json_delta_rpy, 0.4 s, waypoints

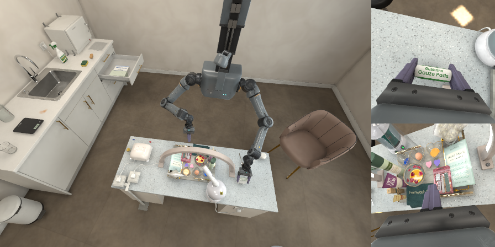R 458 -187 939, 55 14 -82, 8 -99 -12, 0. L 693 324 798, 57 2 -82, 5 -100 0, 75. Base. Camera 1195 -77 2246, -57 -11 -82, -19 98 0

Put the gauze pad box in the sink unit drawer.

{"left": {"position": {"x": -30.3, "y": -6.0, "z": 113.8}, "rotation": {"roll": 0.1, "pitch": -0.2, "yaw": 1.5}, "grip": 0.78}, "base": {"forward": -0.1, "left": -0.2, "turn_left": 0.0}}
